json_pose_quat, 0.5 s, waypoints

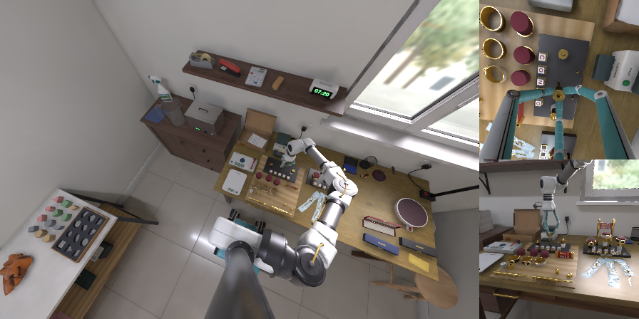R 615 -109 117, 1 0 -100, 93 -37 1, 19, tips 0 -16 199, 14 7 199, -13 8 199. Base. Camera 34 16 1257, 39 17 -91, 38 -92 0
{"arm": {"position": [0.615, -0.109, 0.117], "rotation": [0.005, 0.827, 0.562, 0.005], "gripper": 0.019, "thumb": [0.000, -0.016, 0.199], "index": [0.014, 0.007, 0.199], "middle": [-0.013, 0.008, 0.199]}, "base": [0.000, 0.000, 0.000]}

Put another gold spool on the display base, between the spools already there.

{"arm": {"position": [0.615, -0.109, 0.053], "gripper": 0.004, "thumb": [0.000, 0.003, 0.192], "index": [-0.012, -0.010, 0.187], "middle": [0.011, -0.010, 0.187]}}
